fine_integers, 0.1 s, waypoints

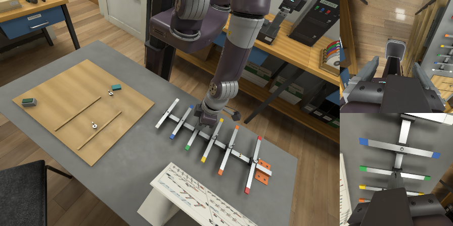R 318 -418 60, 0 0 -100, -41 91 0, 2. L 350 25 321, 0 0 -100, 0 -100 0, 94. Base. Camera 323 -799 593, -20 54 -81, 82 55 16
31764,-41790,5979,-6610,30699,-14,243,35009,2476,32129,-31395,-2,4,9400,0,0,0

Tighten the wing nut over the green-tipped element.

31744,-41794,6201,3989,31033,-28,43,34945,2497,32133,-31409,-3,-12,9400,83,-1,0
